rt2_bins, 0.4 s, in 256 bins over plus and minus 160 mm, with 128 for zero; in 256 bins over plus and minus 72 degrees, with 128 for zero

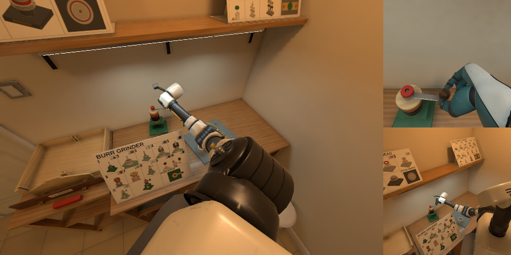R 580 -527 225, 36 23 -91, 55 -84 0, 9, tips 15 30 124, 16 64 125, 7 44 63, -10 42 56, -22 42 51. Base. Head -55 49. Camera 38 -70 772, 38 -54 -75, -82 -58 0

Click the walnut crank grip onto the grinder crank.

0 128 128 120 128 128 128 255 128 128 128 128 128 128 128 128 128 128 128 128 128 128 128 128 128 128 128 128
